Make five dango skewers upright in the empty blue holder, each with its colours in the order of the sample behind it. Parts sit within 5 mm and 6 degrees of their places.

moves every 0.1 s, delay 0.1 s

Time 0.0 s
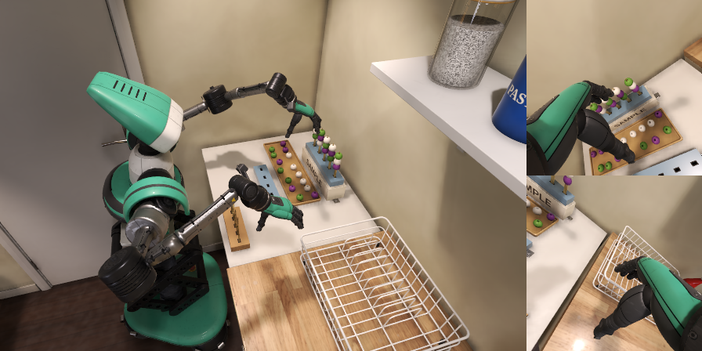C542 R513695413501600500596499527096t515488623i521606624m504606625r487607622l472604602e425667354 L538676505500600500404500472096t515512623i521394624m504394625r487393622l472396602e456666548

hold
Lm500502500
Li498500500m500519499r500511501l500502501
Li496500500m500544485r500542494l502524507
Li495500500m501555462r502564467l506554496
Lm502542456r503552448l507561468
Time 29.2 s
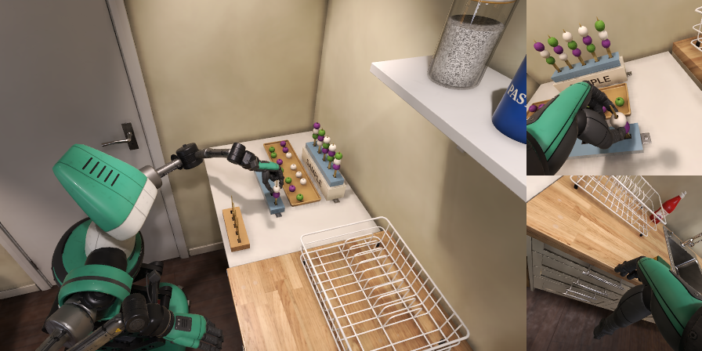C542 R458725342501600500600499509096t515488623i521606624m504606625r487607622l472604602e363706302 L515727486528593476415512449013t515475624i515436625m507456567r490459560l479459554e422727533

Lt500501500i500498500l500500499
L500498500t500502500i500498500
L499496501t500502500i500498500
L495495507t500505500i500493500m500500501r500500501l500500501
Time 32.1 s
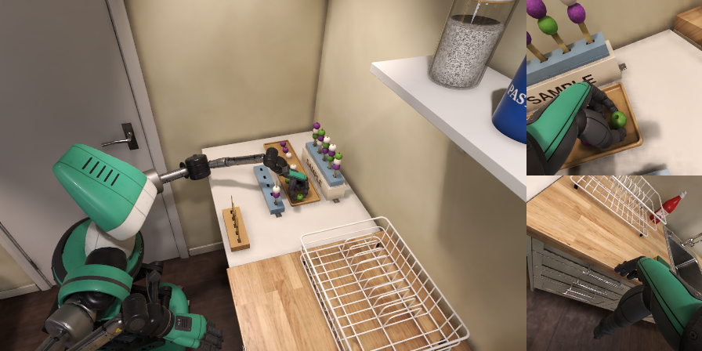C542 R458725342501600500600499509096t515488623i521606624m504606625r487607622l472604602e363705302 L540751497512594469407500464016t515476625i515433626m507456574r491460566l479461560e432732521

Lt500495499i500506498m500500499l500500499
Lt500492498i501509497m500500497r500500497l500500497
Li501508498
L500498499t500491498i501508498m500500497
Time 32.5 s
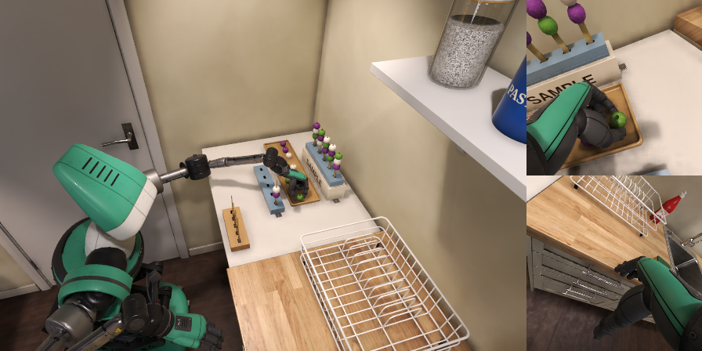C542 R458725342501600500600499509096t515488623i521606624m504606625r487607622l472604602e363705302 L540751497512594469407500464013t515475625i515436625m507456573r491459565l479461558e432732521

L500491499m500500497r499500497l500500498
L499481500m500500497l500499498
L494468500m500500497r500500497l501499498
L488460499m500500497r500499497l501499498
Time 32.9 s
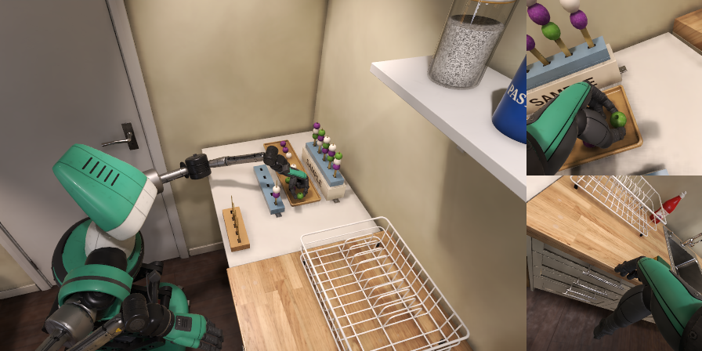C542 R458725342501600500600499509096t515488623i521606624m504606625r487607622l472604602e363705302 L540747497512594469407500464013t515474624i515436626m507456569r490460561l479460555e432730520

L479457497e492483510
L471458495m500500497r500499498l500500498
L466459495500500500500
L466460495
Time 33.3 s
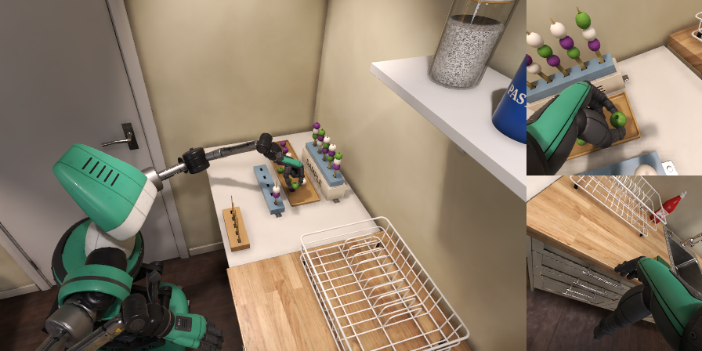C542 R458725342501600500600499509096t515488623i521606624m504606625r487607622l472604602e363705302 L534732496513594469407500464013t515474624i515436626m507456566r490459559l479459553e430723524

L467462495m500499499r499499499l500499499
L469464495
L476472496
L484481497
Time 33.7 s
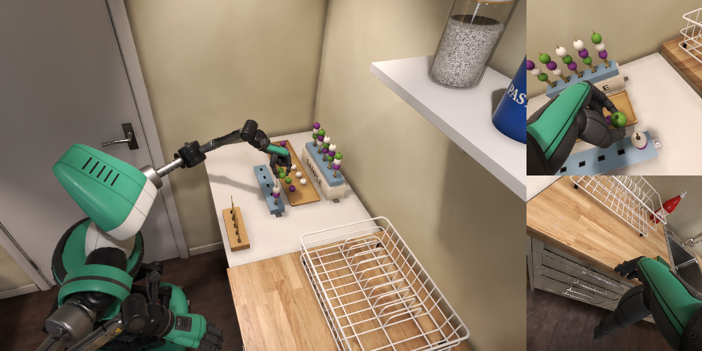C542 R458725342501600500600499509096t515488623i521606624m504606625r487607622l472604602e363705302 L519714494513594469407501464013t515474624i515436626m507455564r490458558l478459552e426719528

L492491498
hold
hold
hold
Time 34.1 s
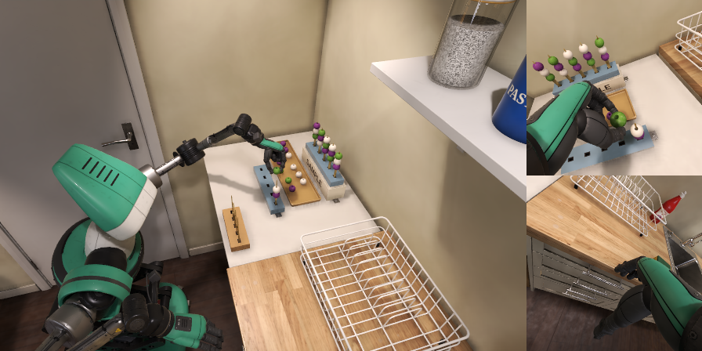C542 R458725342501600500600499509096t515488623i521606624m504606625r487607622l472604602e363705302 L515709493513594469407501464013t515474624i515436626m507455564r490458557l478458552e425717529

L500501492
L500502484
L500503483
L500502487
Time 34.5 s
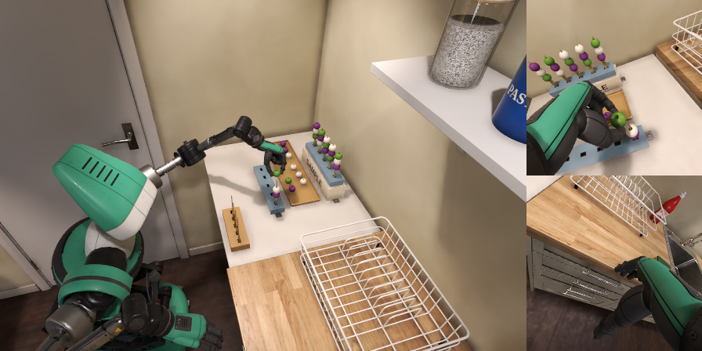C542 R458725342501600500600499509096t515488623i521606624m504606625r487607622l472604602e363705302 L515710489513594468407500464013t515474624i515436626m507455564r490458557l478458552e426717527

L500503493
L500504497e498500502
L500505500
L500506501
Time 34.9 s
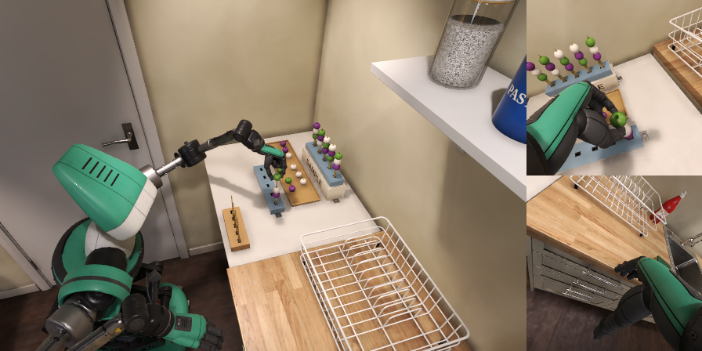C542 R458725342501600500600499509096t515488623i521606624m504606625r487607622l472604602e363705302 L515712486512594469407500464013t515474624i515436626m507455564r490458557l478458552e427718527

L499511500
L499516500
L500519500
L500517500
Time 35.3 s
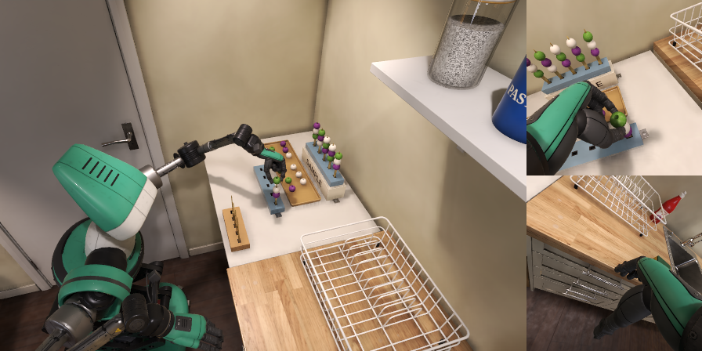C542 R458725342501600500600499509096t515488623i521606624m504606625r487607622l472604602e363705302 L515716486513594469407500464013t515474624i515436626m507455564r490458557l478458552e426720529

L500510501
L499503501
hold
hold
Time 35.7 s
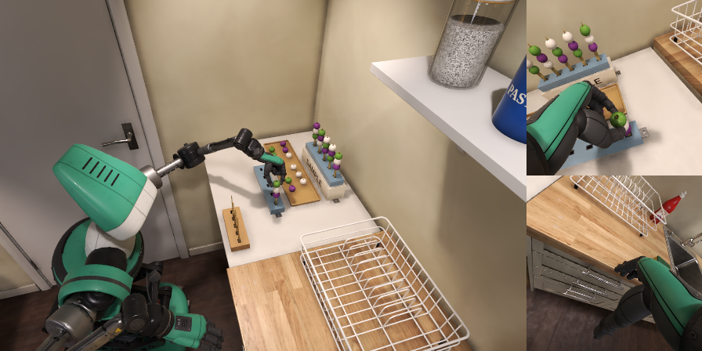C542 R458725342501600500600499509096t515488623i521606624m504606625r487607622l472604602e363705302 L515721486513594468407500464013t515474624i515436626m507455564r490458557l478458552e425723530

hold
L500500500t501495499i501505499
L500501499t500499500i500501500
Lt500501500i500499500
L500500500t500502500i500499500
L500498501t500502500i500498500
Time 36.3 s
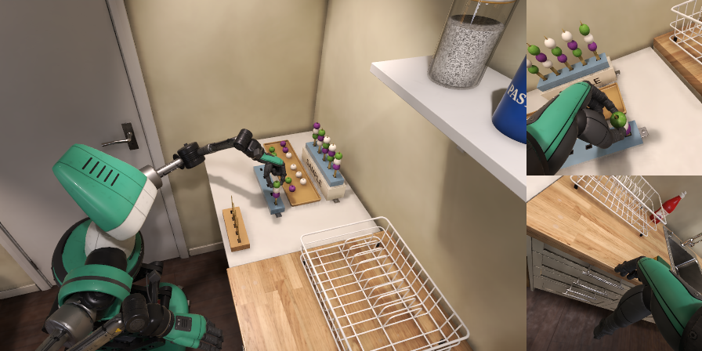C542 R458725342501600500600499509096t515488623i521606624m504606625r487607622l472604602e363705302 L515721486512594468407500464015t515475625i515435626m507455564r490458557l478458552e425723530

L499497502t500502500i500497500
L495494509t500504500i500494500m500500502r500500502l500501501
L490494517t500503500m500499504r501502503l500500503
L480497515499501500500t500501500m499502507r500502506l500502505
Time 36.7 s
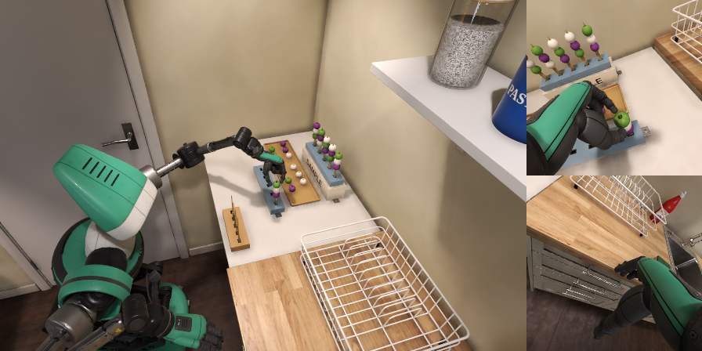C542 R458725342501600500600499509096t515488623i521606624m504606625r487607622l472604602e363705302 L514720488513594469407500464019t515477625i515432626m507455564r490458558l478459552e424723531

L470502505499502500500m499501507r500501505l500501503
L460508491500503500500m500501506r500500504e477506520
L454513480500503500500m500500502l501500502e476506519
L450516475500504501500m500500502r500500502e476505517
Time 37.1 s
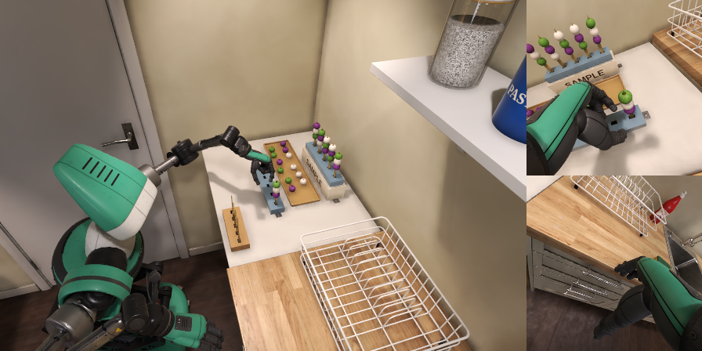C542 R458725342501600500600499509096t515488623i521606624m504606625r487607622l472604602e363706302 L500722488512594468406501467021t515479625i515428626m506456573r490460564l478460556e416725538

L450516474500504501500e479506514
L451516474500504501500l500500502e482506511
L454516475500504501500e484504509
L464512481500503501500e487500507
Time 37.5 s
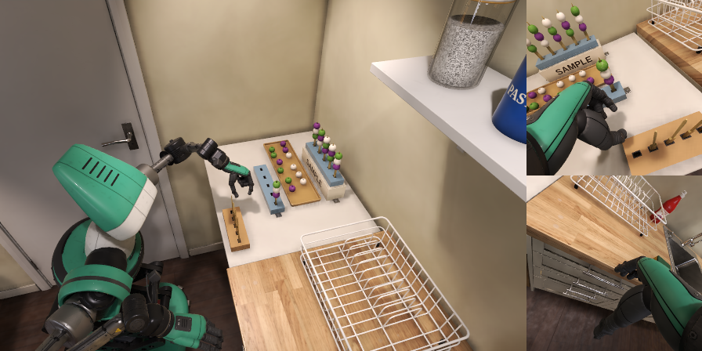C542 R458725342501600500600499509096t515488623i521606624m504606625r487607622l472604602e363706302 L480728477511594467404501471021t515479625i515428626m506457574r490460566l479460559e407727544

L475507487500502501500l500501501
L487503493
L496501497
hold
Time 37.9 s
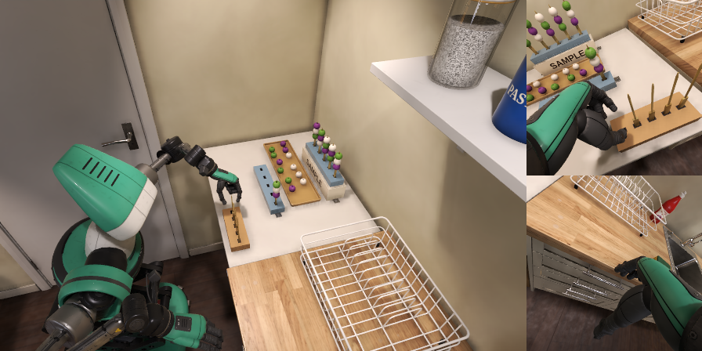C542 R458725342501600500600499509096t515488623i521606624m504606625r487607622l472604602e363706302 L471731473510594467404501474021t515479625i515428626m506457574r490460566l478461560e403727546

hold
L501504495t500496500i500505500
L503510490t500494500i500507500
L504514486t500494500i500507500
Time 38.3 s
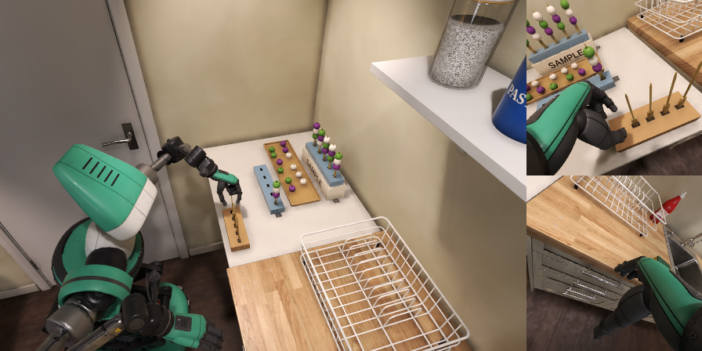C542 R458725342501600500600499509096t515488623i521606624m504606625r487607622l472604602e363706302 L472733471509594467404500474018t515477625i515430626m506457574r490460566l478461560e404728546

L504515485t500495500i500507500
L503514488t500495500i500507500
L501513491t500495500i501508500
L500507496t500495500i501508500
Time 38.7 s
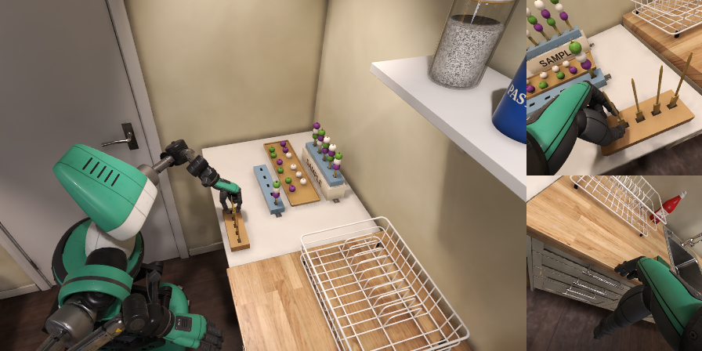C542 R458725342501600500600499509096t515488623i521606624m504606625r487607622l472604602e363706302 L473738466509594467403500474009t515471625i515438626m506457574r490460566l478461560e407730544

L500502499t500495500i501508500
Lt500495500i501507499
Lt500494500
Lt500496500
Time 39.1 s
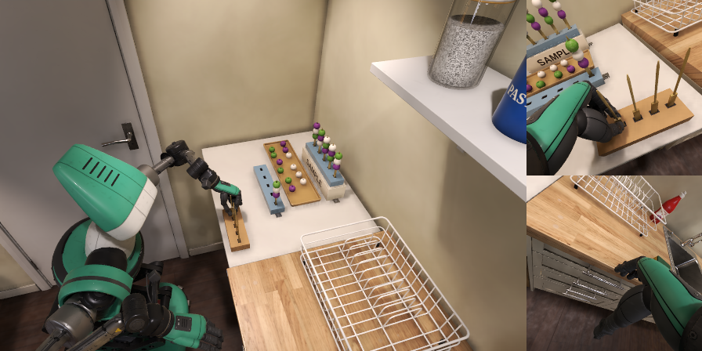C542 R458725342501600500600499509096t515488623i521606624m504606625r487607622l472604602e363706302 L473740465509594467403500474000t515465625i517448626m506456574r490460566l478461560e408731543

Lt500495498i500505498m500500499l501500499
Lt501491497i502510497m500500497r500500497l501500497
L500500500
Lt501490497i501507498m500500497r500500497l501500497
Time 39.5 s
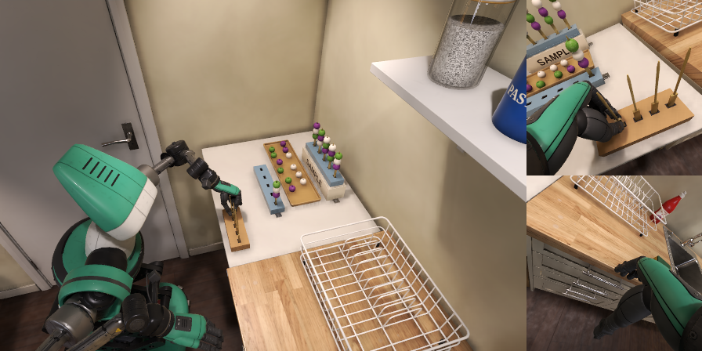C542 R458725342501600500600499509096t515488623i521606624m504606625r487607622l472604602e363706302 L473740465509594467404500474000t515465625i517450625m506456572r490460564l479461558e408731543

Lm500500497r500500497l501500497
Lt500491497m500500497
L500498500m500500497r500500497l500500498
L500490500t501491497m500500497r500499497l500500498
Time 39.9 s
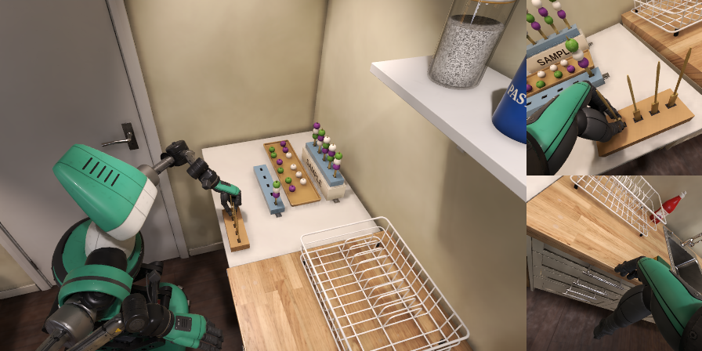C542 R458725342501600500600499509096t515488623i521606624m504606625r487607622l472604602e363706302 L473740465509594467404500474000t515464625i517450625m506456569r490460561l479461555e408731543

L500480501
L504475503m500500497r500499498l500499498
L509476508
L521485518500498500500
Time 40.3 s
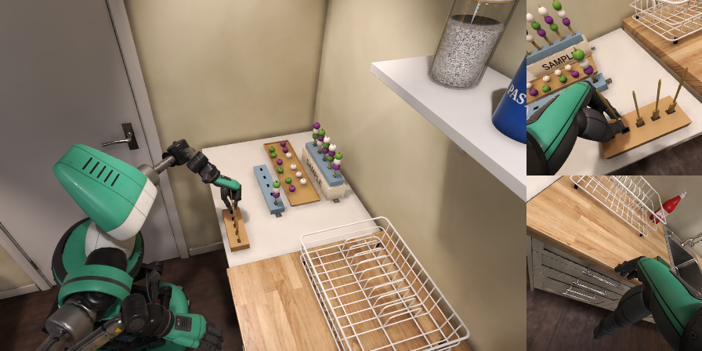C542 R458725342501600500600499509096t515488623i521606624m504606625r487607622l472604602e363706302 L475732466509594467404500474000t515464625i517450625m506456565r490459558l479460553e410729542

L532495527500497500500m500499499r500499499l500499499
L539501534500496500500e498502501
L542502536500496500500e500500500
L542502537500496499500e502500498
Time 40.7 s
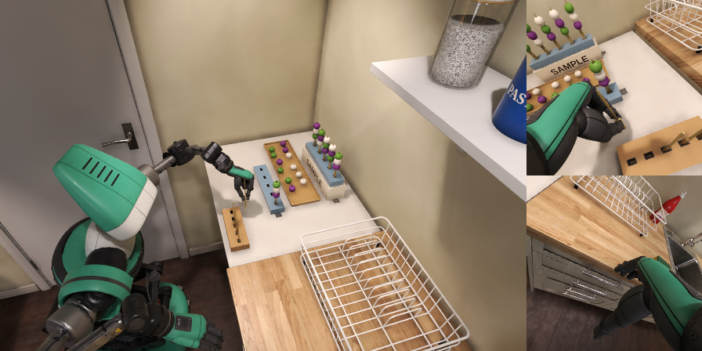C542 R458725342501600500600499509096t515488623i521606624m504606625r487607622l472604602e363706302 L488730478510594468405500470000t515464625i517450625m506455564r490458557l478459552e411728542

L542503536500496499500e506501496
L541502535500496499500
L538502533500496499500
L530501525
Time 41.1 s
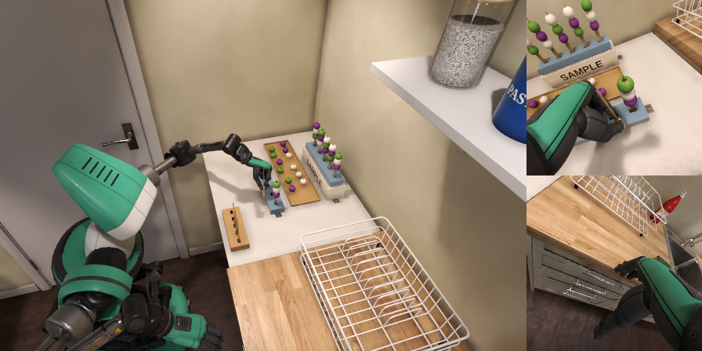C542 R458725342501600500600499509096t515488623i521606624m504606625r487607622l472604602e363706302 L503731492511594468406499465000t515464625i517450625m506455564r490458557l478459552e413728540

L520501517501498499500
L510500508
hold
hold
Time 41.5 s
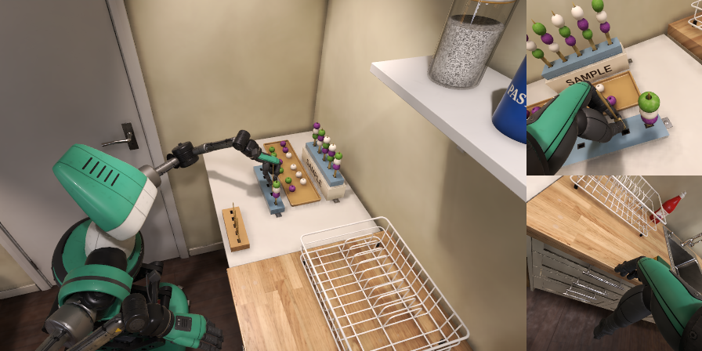C542 R458725342501600500600499509096t515488623i521606624m504606625r487607622l472604602e363706302 L512732500512594469407500463000t515464625i517450625m506455564r490458557l478459552e416728538

hold
L500500500
L499501500500499500500
L499503500
L498504500500498501500
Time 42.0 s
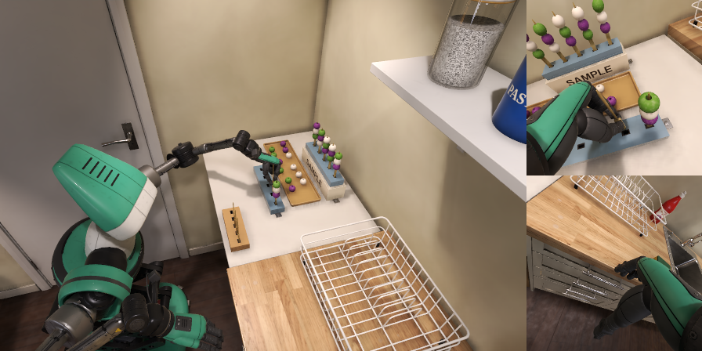C542 R458725342501600500600499509096t515488623i521606624m504606625r487607622l472604602e363706302 L513732500513594469407500463000t515464625i517450625m506455564r490458557l478459552e416728538

L498504500499498501500
L498504500499498501500
L498504500
L499503500t503490497i501505498r499499499l500499500
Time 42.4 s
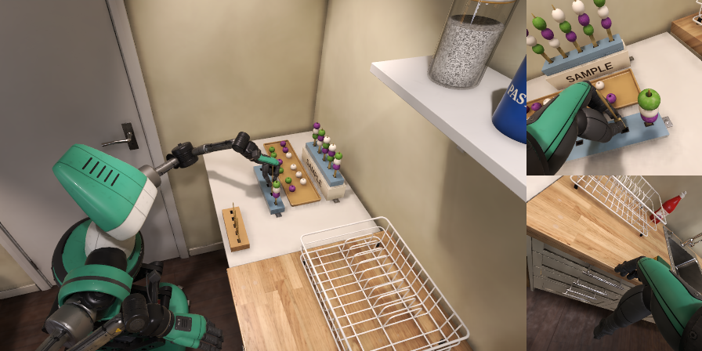C542 R458725342501600500600499509096t515488623i521606624m504606625r487607622l472604602e363706302 L512734500513594468408499460000t515464625i517450625m506455564r490458557l478459552e415729538

L500502500
L500502500
L499503500
L499504500
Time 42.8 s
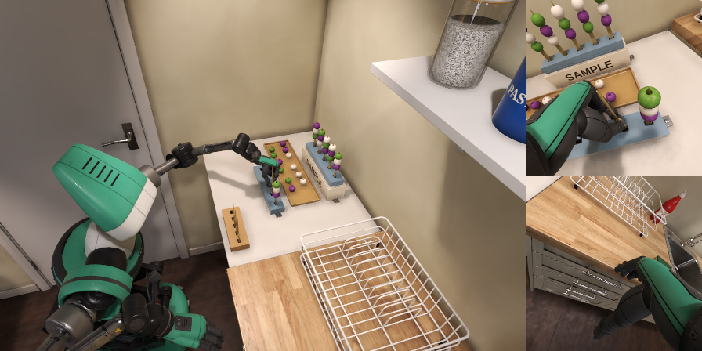C542 R458725342501600500600499509096t515488623i521606624m504606625r487607622l472604602e363706302 L512735500513594468409499460000t516465625i517451625m506455564r490457556l478458552e415730539

L500505500
L500505500
L500505500
L500505500
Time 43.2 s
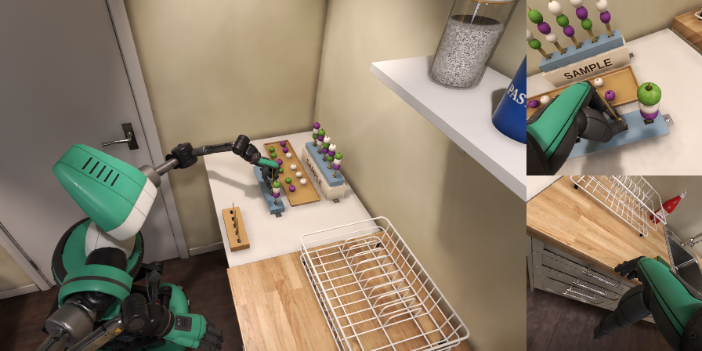C542 R458725342501600500600499509096t515488623i521606624m504606625r487607622l472604602e363706302 L512737500513594468409499460000t516465625i517451625m506455564r490457556l478458552e414731539

L500505500
L499505500
L499505500
L500503500
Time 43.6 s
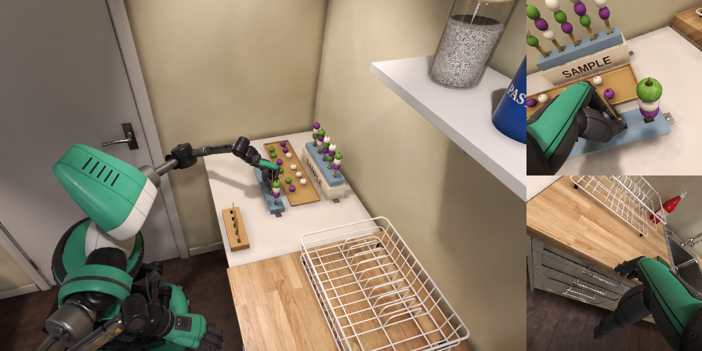C542 R458725342501600500600499509096t515488623i521606624m504606625r487607622l472604602e363706302 L512739500513594468409499460000t516465625i517451625m506455564r490457556l478458552e414731539

hold
hold
hold
L500501500t501495498i500502499
Lt501500500i500499500
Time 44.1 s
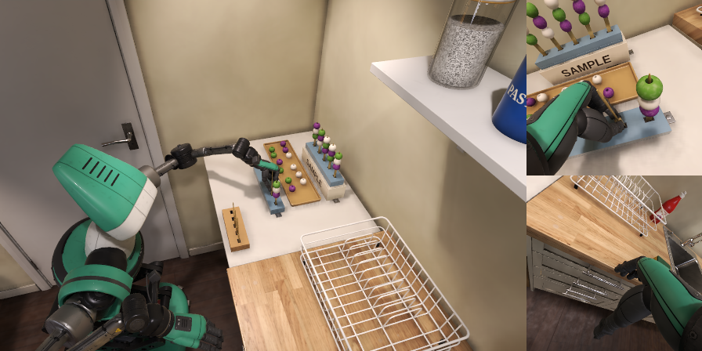C542 R458725342501600500600499509096t515488623i521606624m504606625r487607622l472604602e363706302 L512740500513594469409499460000t516465625i517451625m506455564r490457556l478458552e414732540

L499501500t500501500
Lt500501500i500498501
L500499500t500501500i499496501
L499496502t500502499i499495501
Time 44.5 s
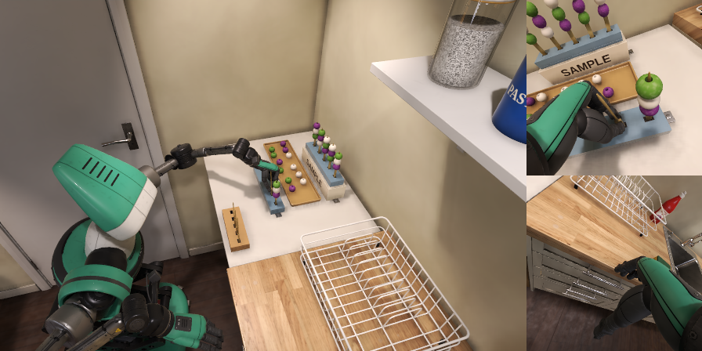C542 R458725342501600500600499509096t515488623i521606624m504606625r487607622l472604602e363706302 L511741500513594469409499460000t516467625i517451625m506455564r490457556l478458552e413732540

L497494508t500507499i498486500m500501504r500501502l501502502
L496493514500499500500t500511499i498481500m500501507r500502506l500501503
L500495520500495500500t499515500i498477500m500501507r500500505l501502505e494494504
L507497523500491500500t499517500i499481500m500502504r500501503
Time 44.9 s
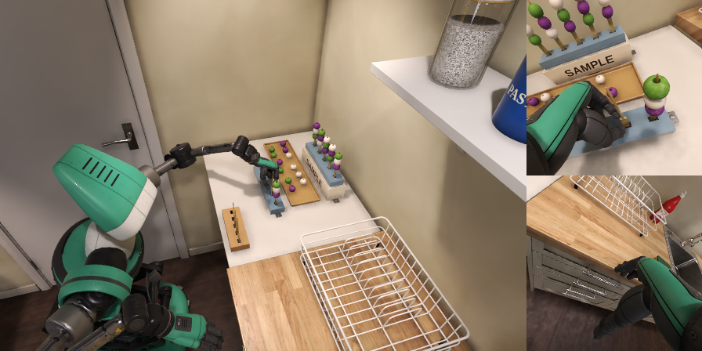C542 R458725342501600500600499509096t515488623i521606624m504606625r487607622l472604602e363706302 L511739503513594469409499459010t516473624i516440626m506456567r490459559l478460553e412731540

L515500524501487500500t500511500m500500503r500500502l500500502
L520503524501484499500t500504500r500500502l500500502
L522504524501483499500t500499500m500499502r500500502
L522504524500483499500t500497500r500500502l501501503
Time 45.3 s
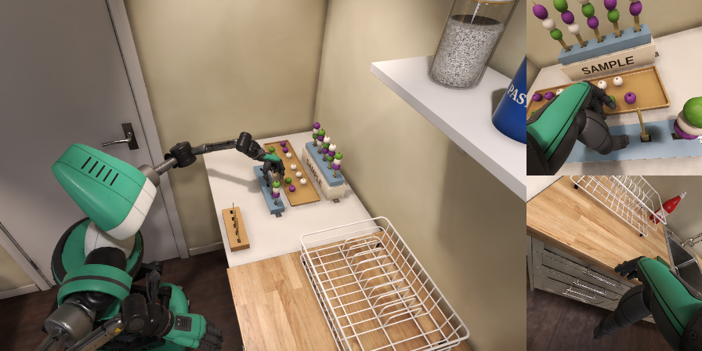C542 R458725342501600500600499509096t515488623i521606624m504606625r487607622l472604602e363705302 L516739513518594472417499444034t515488624i515422626m506457573r490459563l478460557e414730539

L521503522500484499500m500500501r500500502l501500501
L518502519501486499500l501500501
L514501514501489500500r500501501
L509501510501493500500
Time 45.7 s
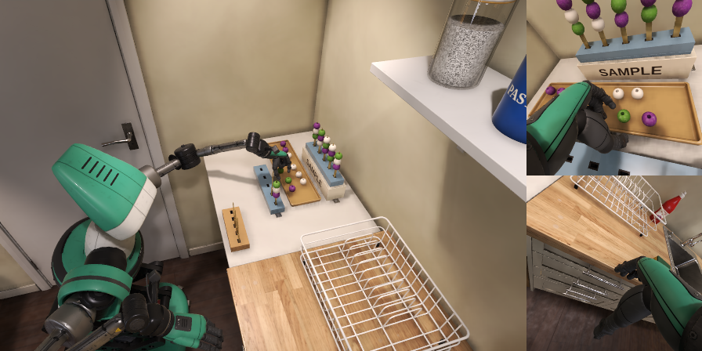C542 R458725342501600500600499509096t515488623i521606624m504606625r487607622l472604602e363705302 L525740522525594477432500427032t515486624i515421626m506457574r490459565l479461559e419729535

L504500505501496499500
hold
L500500500500500500500
hold
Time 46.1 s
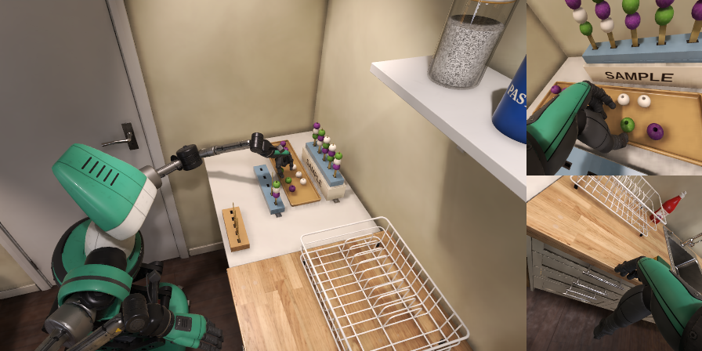C542 R458725342501600500600499509096t515488623i521606624m504606625r487607622l472604602e363705302 L527740525527594479437501422032t515486624i515421626m506457574r490460566l479461559e421729533

hold
hold
hold
hold
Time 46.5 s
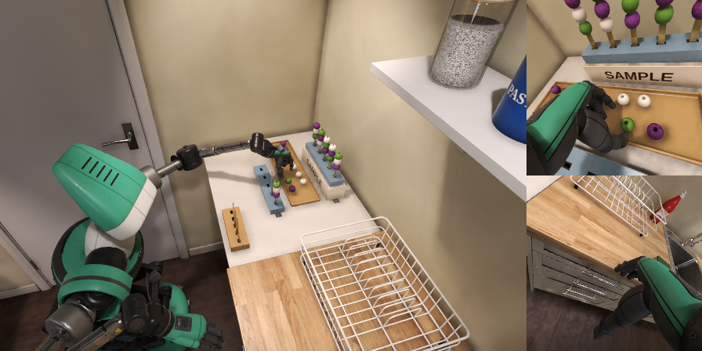C542 R458725342501600500600499509096t515488623i521606624m504606625r487607622l472604602e363705302 L527741525526594479437500422032t515486624i515421626m506457574r490460566l479461559e421729533

hold
L502505498t500496500i501505500
L503512496t500495500i501506500
L504517495i500506500
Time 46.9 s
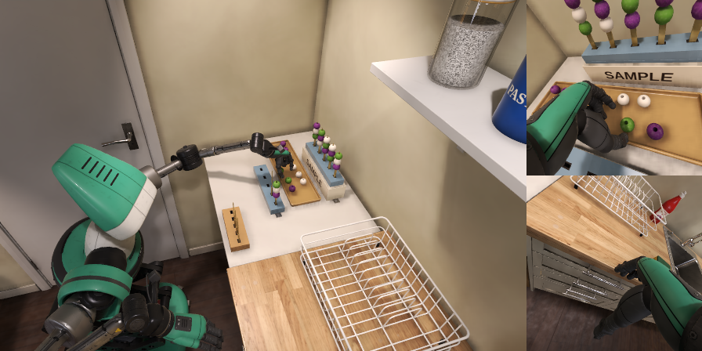C542 R458725342501600500600499509096t515488623i521606624m504606625r487607622l472604602e363705302 L528741525527594479437500422030t515485624i515422626m506457574r490460566l479461559e421729533

L504518496t500496500i500506500
L502516498t500496500i500506500
L501513499i500506500
L500507500t500496500i500506500
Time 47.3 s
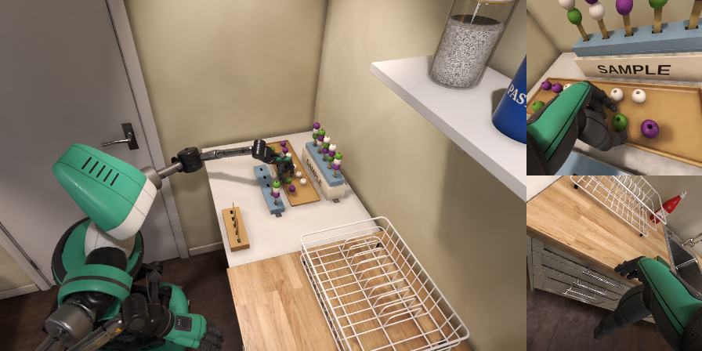C542 R458725342501600500600499509096t515488623i521606624m504606625r487607622l472604602e363705302 L529749523526594479437500422021t515479624i515430626m506457574r490460566l479461559e422732533

Lt500496500i500506500
L499500500t499496500i500507500
Lt499500500i500503499
Lt500496499i500506498m500500499
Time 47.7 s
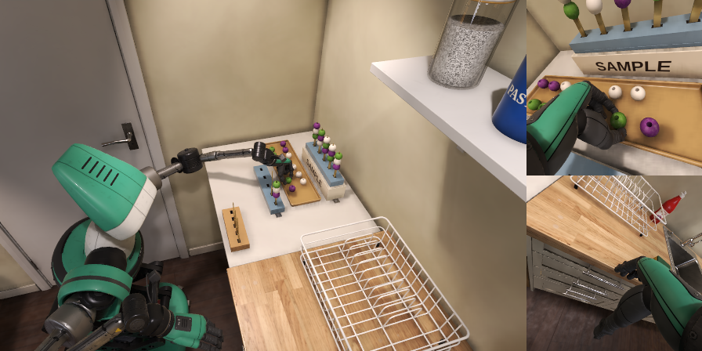C542 R458725342501600500600499509096t515488623i521606624m504606625r487607622l472604602e363705302 L529750523526594479437500422015t515476624i515435626m506457574r490460566l479461559e421733533

Lt501492498i501508497m500500497r500500497l500500497
L500500500i501507498
L500498500t501491498m500500497r500500497
L500490500t501492499m500500497r500500497l501499498
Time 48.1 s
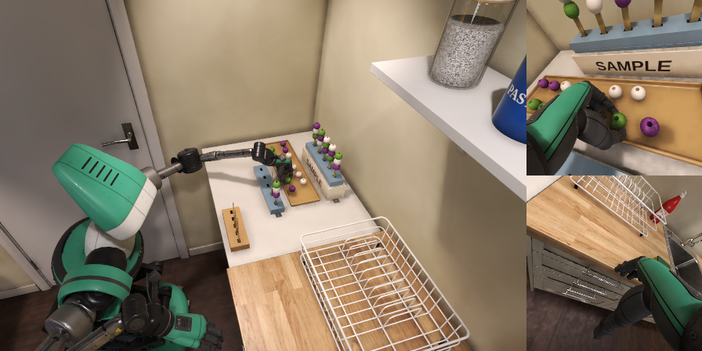C542 R458725342501600500600499509096t515488623i521606624m504606625r487607622l472604602e363705302 L529751523526594479437500422014t515476624i515438625m506457572r490460563l479461557e421733533

L499480499i501507498m500500497l501499498e502489499
L495467496500502500500m500500497r500500497l501499498
L490458492500505500500m500500497r500499497l500500498
L483455486500509500500
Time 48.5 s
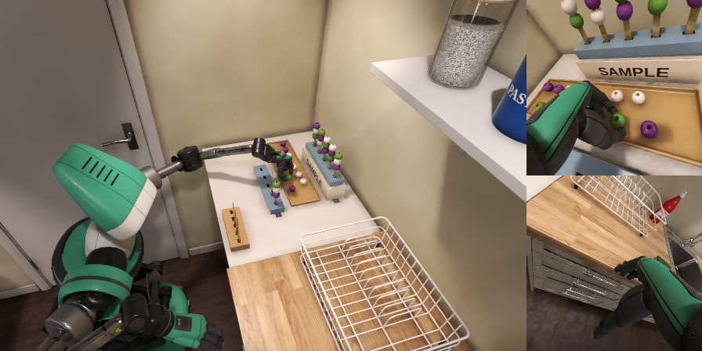C542 R458725342501600500600499509096t515488623i521606624m504606625r487607622l472604602e363705302 L529743523526594479436500423013t515475624i515438625m507456568r490460561l479460555e422729533

L477457481500512500500m500500497l500499498
L474459479500513500500
L473460477500513500500m500499498r500499499
L475462479500513500500e495486503
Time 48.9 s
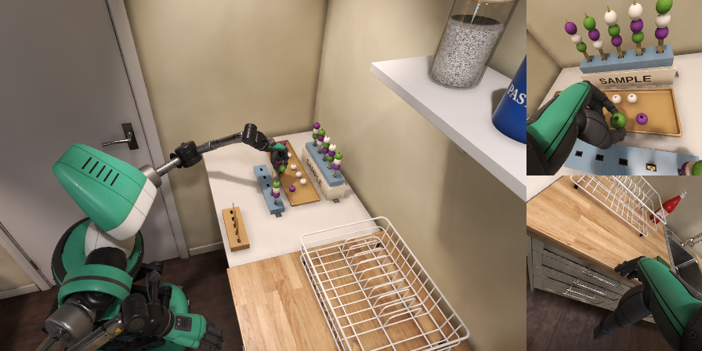C542 R458725342501600500600499509096t515488623i521606624m504606625r487607622l472604602e363705302 L521727516524594476427501432014t515475624i515438625m507456565r490459558l478459553e420724534

L478466481499512501500e497486501
L483475486499509501500
L489484491500506501500
L495492496
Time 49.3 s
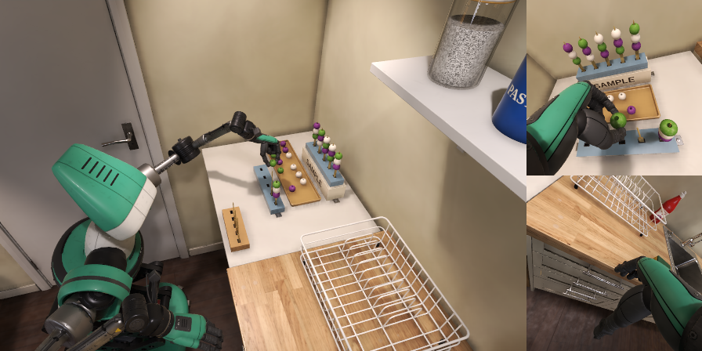C542 R458725342501600500600499509096t515488623i521606624m504606625r487607622l472604602e363705302 L511712508519594472416500445014t515475624i515438625m507455564r490458558l479459552e419719535

hold
L500499500
hold
L500499499
L502500492
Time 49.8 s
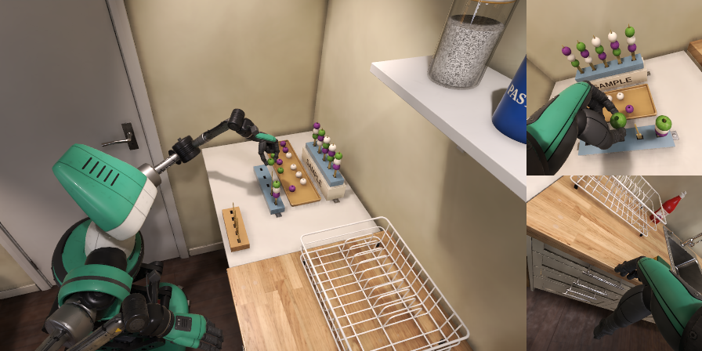C542 R458725342501600500600499509096t515488623i521606624m504606625r487607622l472604602e363705302 L510709506517594471414500448014t515475624i515438625m507455564r490458558l479459552e419718534

L504501485
L504502484
L503502487500500499500
L501503494
